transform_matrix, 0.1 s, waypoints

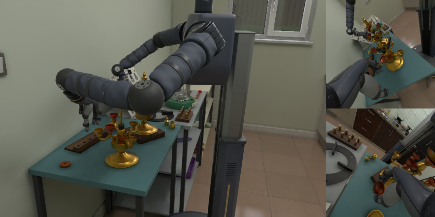R 365 -404 138, 1 0 -100, -89 46 -1, 34, tips 15 21 124, 24 69 125, 6 71 125, -10 42 56, -22 42 51. L 471 200 253, 0 0 -100, 24 97 0, 50, tips 15 -14 125, 24 -79 125, 6 -80 126, -10 -41 66, -22 -40 60. Base. Camera 223 1152 656, -2 -94 -33, -100 1 3
right matrix: -0.456 -0.890 0.006 0.365 -0.890 0.456 0.000 -0.404 -0.003 -0.005 -1.000 0.138; gripper: 0.034; thumb: 0.015 0.021 0.124; index: 0.024 0.069 0.125; middle: 0.006 0.071 0.125; ring: -0.010 0.042 0.056; little: -0.022 0.042 0.051
left matrix: -0.970 0.244 -0.004 0.471 0.244 0.970 -0.002 0.200 0.004 -0.003 -1.000 0.253; gripper: 0.050; thumb: 0.015 -0.014 0.125; index: 0.024 -0.079 0.125; middle: 0.006 -0.080 0.126; ring: -0.010 -0.041 0.066; little: -0.022 -0.040 0.060
base: 0.000 0.000 0.000

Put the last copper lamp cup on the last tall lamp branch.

right matrix: -0.245 -0.970 0.006 0.401 -0.970 0.245 0.001 -0.367 -0.003 -0.006 -1.000 0.194; gripper: 0.019; thumb: 0.016 0.035 0.122; index: 0.023 0.061 0.123; middle: 0.007 0.064 0.123; ring: -0.011 0.042 0.056; little: -0.021 0.042 0.051
left matrix: -0.970 0.244 -0.004 0.470 0.244 0.970 -0.002 0.200 0.004 -0.003 -1.000 0.253; gripper: 0.051; thumb: 0.014 -0.014 0.125; little: -0.021 -0.040 0.060
